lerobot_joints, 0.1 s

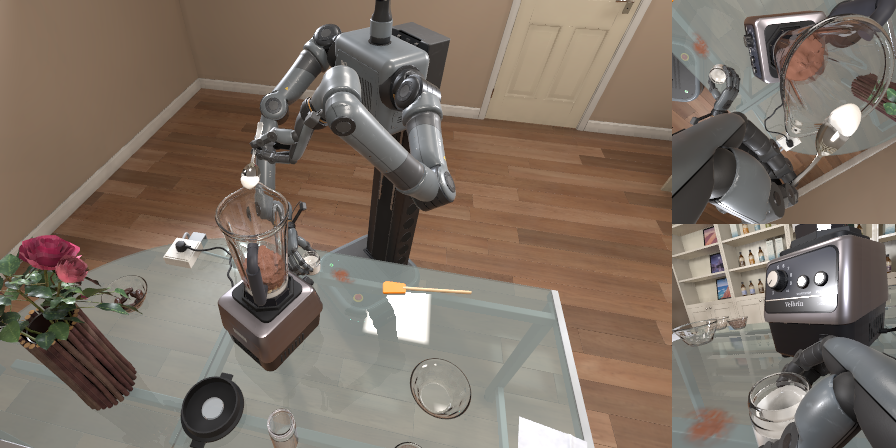R joints 63 6 -113 45 -135 -31 -93, 429 201 33, -38 68 -63, 74 63 23, 58, tips 17 8 124, 27 82 125, 6 82 124, -15 75 121. L joints 34 59 12 101 -95 96 -13, 568 255 573, 75 -64 -14, 14 -6 99, 0, tips 17 -41 122, 24 -53 124, 6 -53 123, -14 -43 57. Torso joints 744. Camera 805 926 1035, -39 -59 -71, -84 54 1
{"right_j1.pos": 63.1, "right_j2.pos": 6.4, "right_j3.pos": -113.2, "right_j4.pos": 45.1, "right_j5.pos": -135.4, "right_j6.pos": -31.4, "right_j7.pos": -93.2, "right_grip.pos": 60, "right_thumb_x.pos": 16.9, "right_thumb_y.pos": 7.6, "right_thumb_z.pos": 123.7, "right_index_x.pos": 26.7, "right_index_y.pos": 81.9, "right_index_z.pos": 124.9, "right_middle_x.pos": 5.6, "right_middle_y.pos": 81.6, "right_middle_z.pos": 124.5, "right_ring_x.pos": -15.1, "right_ring_y.pos": 74.8, "right_ring_z.pos": 120.9, "left_j1.pos": 34.0, "left_j2.pos": 59.2, "left_j3.pos": 12.2, "left_j4.pos": 101.2, "left_j5.pos": -94.8, "left_j6.pos": 95.6, "left_j7.pos": -13.0, "left_grip.pos": 0, "left_thumb_x.pos": 17.0, "left_thumb_y.pos": -40.6, "left_thumb_z.pos": 122.1, "left_index_x.pos": 24.0, "left_index_y.pos": -53.1, "left_index_z.pos": 123.7, "left_middle_x.pos": 5.6, "left_middle_y.pos": -53.0, "left_middle_z.pos": 123.3, "left_ring_x.pos": -13.6, "left_ring_y.pos": -43.1, "left_ring_z.pos": 56.8, "t1.pos": 744.2}

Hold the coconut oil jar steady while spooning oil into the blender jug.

{"right_j1.pos": 63.0, "right_j2.pos": 6.3, "right_j3.pos": -113.2, "right_j4.pos": 45.0, "right_j5.pos": -135.4, "right_j6.pos": -31.5, "right_j7.pos": -93.2, "right_grip.pos": 44, "right_thumb_x.pos": 17.9, "right_thumb_y.pos": 23.6, "right_thumb_z.pos": 122.7, "right_index_x.pos": 25.7, "right_index_y.pos": 72.9, "right_index_z.pos": 123.9, "right_middle_x.pos": 5.6, "right_middle_y.pos": 77.5, "right_middle_z.pos": 124.4, "right_ring_x.pos": -15.1, "right_ring_y.pos": 73.5, "right_ring_z.pos": 120.3, "left_j1.pos": 35.9, "left_j2.pos": 58.8, "left_j3.pos": 11.7, "left_j4.pos": 97.1, "left_j5.pos": -93.7, "left_j6.pos": 96.2, "left_j7.pos": -7.5, "left_grip.pos": 0, "left_thumb_x.pos": 22.9, "left_thumb_y.pos": -73.6, "left_thumb_z.pos": 103.2, "left_index_x.pos": 22.1, "left_index_y.pos": -30.3, "left_index_z.pos": 110.8, "left_middle_x.pos": 5.6, "left_middle_y.pos": -39.9, "left_middle_z.pos": 116.2, "left_ring_x.pos": -13.5, "left_ring_y.pos": -43.1, "left_ring_z.pos": 56.8, "t1.pos": 744.2}
